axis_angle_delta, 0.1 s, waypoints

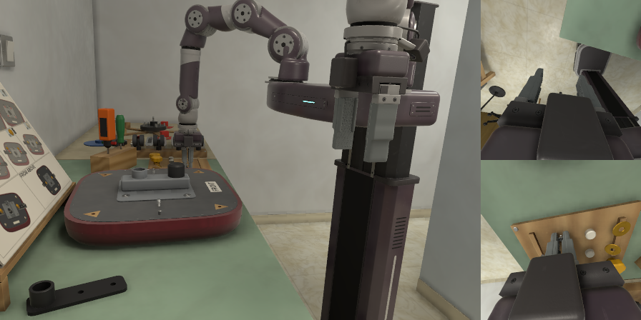R 297 -438 830, -1 0 -100, 98 -21 -1, 10. L 298 406 1069, 0 0 -100, -14 -99 0, 68. Base. Camera 641 777 1156, -40 -89 -23, -91 40 4

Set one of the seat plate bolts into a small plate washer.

right position: 0.2 0.4 1.8; rotation: -0.66 -0.03 0.75 0.4; gripper: 0.9
left position: 0.0 0.1 0.0; rotation: -0.87 -0.47 0.13 0.1
base: 0.0 0.0 0.0
